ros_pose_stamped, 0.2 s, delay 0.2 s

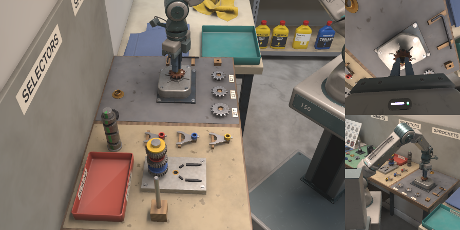R 372 -460 87, 1 -1 -100, -94 -35 -1, 12. Base. Camera 994 284 809, -45 -56 -70, -77 64 -2
pose: {position: {x: 0.3723, y: -0.4597, z: 0.0868}, orientation: {x: -0.820, y: 0.572, z: -0.005, w: 0.000}}
gripper: {position: 0.0119}
base: {forward: 0.0000, left: 0.0000, turn_left: 0.000}

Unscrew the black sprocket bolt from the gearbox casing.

pose: {position: {x: 0.3722, y: -0.4588, z: 0.0866}, orientation: {x: -0.821, y: 0.571, z: -0.005, w: 0.000}}
gripper: {position: 0.0239}
base: {forward: 0.0001, left: 0.0000, turn_left: 0.000}
